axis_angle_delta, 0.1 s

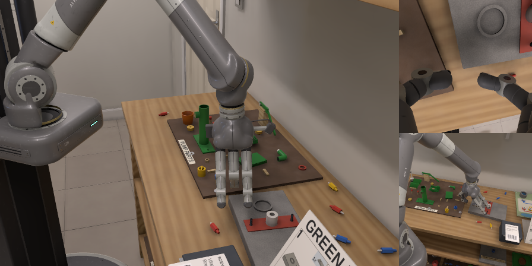R 585 77 84, 8 -1 -100, 28 -96 3, 33, tips 0 -30 157, 30 119 162, 0 26 159, -30 123 158. Camera 818 -793 675, -31 83 -46, 94 35 0

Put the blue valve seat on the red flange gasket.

position: -3.4 3.9 0.2; rotation: 0.08 0.43 -0.90 6.2; gripper: 3.1; thumb: 0.0 0.1 0.0; index: 0.0 0.5 -0.4; middle: 0.0 -0.1 0.1; ring: 0.0 0.0 0.0
